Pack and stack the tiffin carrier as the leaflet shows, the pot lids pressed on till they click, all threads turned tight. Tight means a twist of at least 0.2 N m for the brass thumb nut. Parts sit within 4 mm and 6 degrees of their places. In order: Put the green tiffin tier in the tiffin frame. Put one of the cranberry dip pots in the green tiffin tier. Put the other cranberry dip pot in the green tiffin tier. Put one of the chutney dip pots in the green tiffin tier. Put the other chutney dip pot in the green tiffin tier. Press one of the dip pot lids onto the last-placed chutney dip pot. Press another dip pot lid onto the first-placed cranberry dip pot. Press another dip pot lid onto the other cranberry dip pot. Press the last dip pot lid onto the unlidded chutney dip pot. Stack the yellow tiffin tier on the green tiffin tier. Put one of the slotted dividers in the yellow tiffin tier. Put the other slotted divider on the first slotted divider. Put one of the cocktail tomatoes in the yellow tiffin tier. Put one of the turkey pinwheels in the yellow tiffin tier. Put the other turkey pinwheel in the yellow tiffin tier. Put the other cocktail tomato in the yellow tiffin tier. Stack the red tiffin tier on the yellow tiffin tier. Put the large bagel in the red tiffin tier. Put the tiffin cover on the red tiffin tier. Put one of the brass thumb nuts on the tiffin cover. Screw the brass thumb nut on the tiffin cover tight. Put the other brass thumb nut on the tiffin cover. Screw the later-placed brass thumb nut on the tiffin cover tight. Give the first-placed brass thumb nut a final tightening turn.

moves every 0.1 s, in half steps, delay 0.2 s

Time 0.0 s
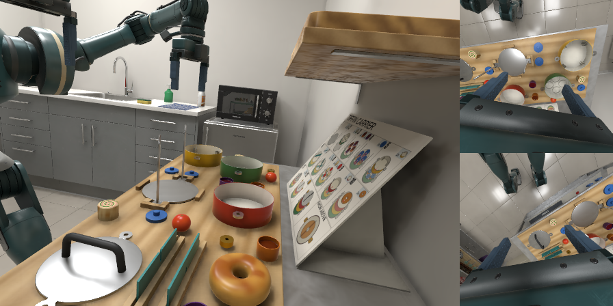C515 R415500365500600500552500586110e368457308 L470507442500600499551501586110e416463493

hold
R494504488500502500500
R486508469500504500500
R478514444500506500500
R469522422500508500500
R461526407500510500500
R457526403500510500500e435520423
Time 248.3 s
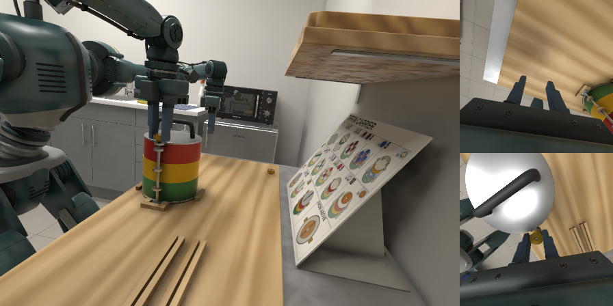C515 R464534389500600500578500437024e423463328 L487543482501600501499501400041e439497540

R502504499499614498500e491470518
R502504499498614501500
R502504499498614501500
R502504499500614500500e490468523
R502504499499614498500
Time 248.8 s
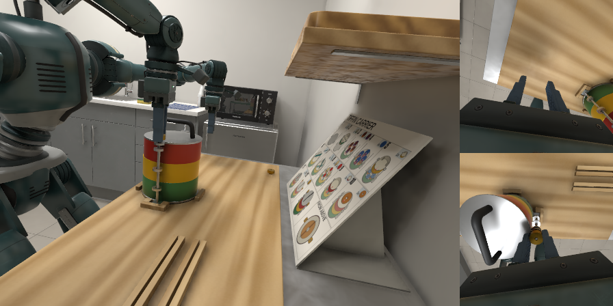C515 R464534389499600500488500401024e421457332 L487543482501600501499501400041e439497540

R502504499497614499500
R502504499498614501500e492480520
R502504499500612500500e496488513
R502504499500600500500e498492510
R502504499500582500500e502500504
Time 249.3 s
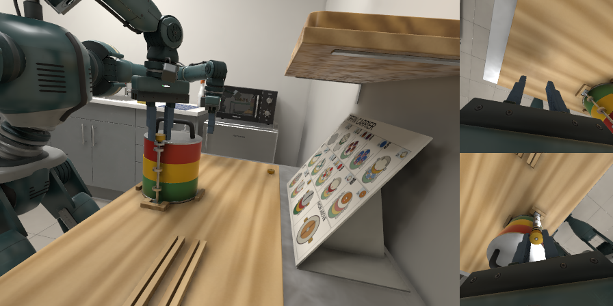C515 R463534389500600500410500457024e419450337 L487543482501600501499501400041e439497540

R502504499500550500500
R502504499500520500500
hold
hold
R502504499500500500510
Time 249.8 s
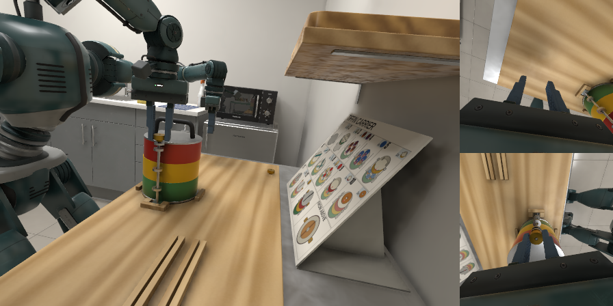C515 R463534389500600500400500495024e418449337 L487543482501600501499501400041e439497540

hold
hold
hold
R500498500500492500500
R500496500500476500500
R500496500500450500500
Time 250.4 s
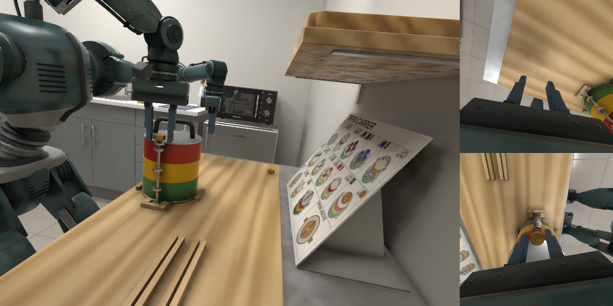C515 R464535389500600500400500494034e419450337 L487543482501600501499501400041e439497540

R500498500500420500500
R500500500500400500500
R500500500500392500500
R500500500500390500500
R500500500500390500500
